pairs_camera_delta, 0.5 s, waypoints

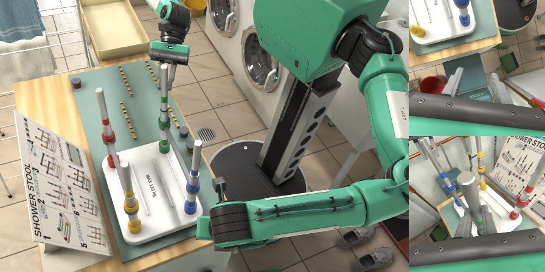R -115 -147 1029, -15 99 -7, -99 -15 -1, 18. L 33 234 852, -7 33 94, 100 7 5, 50. Base. Camera 1906, 8 -62 -78

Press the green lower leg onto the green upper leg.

R: position x=-2 y=+12 z=+16 rotation rx=-0.1 ry=+0.0 rz=+0.0 grip=-18 | L: position x=+0 y=+0 z=+0 | base forward=+0 left=+0 turn_left=+0.0
